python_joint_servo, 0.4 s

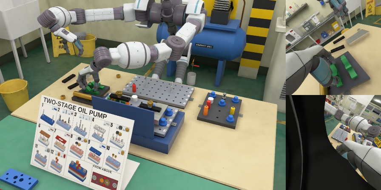R joints 115 69 -63 85 123 -100 -62, 670 -461 155, -15 0 -99, 4 100 0, 74, tips 22 11 154, 34 105 155, 9 105 155. L joints 119 -1 -74 46 102 -72 -51, 876 -240 54, 0 0 -100, 6 100 0, 47, tips 21 -25 153, 34 -92 154, 9 -92 154. Torso joints 288. Base. Camera 2013 506 877, -78 -29 -55, -35 94 -1
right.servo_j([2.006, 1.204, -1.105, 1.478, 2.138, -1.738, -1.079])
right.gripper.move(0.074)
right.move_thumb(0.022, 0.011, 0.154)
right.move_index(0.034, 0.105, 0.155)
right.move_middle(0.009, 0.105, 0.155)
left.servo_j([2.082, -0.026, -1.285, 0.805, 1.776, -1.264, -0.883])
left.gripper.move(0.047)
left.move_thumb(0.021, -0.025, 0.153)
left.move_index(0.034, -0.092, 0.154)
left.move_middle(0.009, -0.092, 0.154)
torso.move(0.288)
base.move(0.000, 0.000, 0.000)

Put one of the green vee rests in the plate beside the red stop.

right.servo_j([2.007, 1.206, -1.104, 1.481, 2.139, -1.737, -1.077])
right.move_thumb(0.022, 0.010, 0.154)
right.move_index(0.034, 0.106, 0.155)
left.servo_j([2.097, -0.025, -1.275, 0.811, 1.776, -1.279, -0.871])
left.gripper.move(0.029)
left.move_thumb(0.022, -0.044, 0.150)
left.move_index(0.033, -0.082, 0.153)
left.move_middle(0.008, -0.082, 0.152)
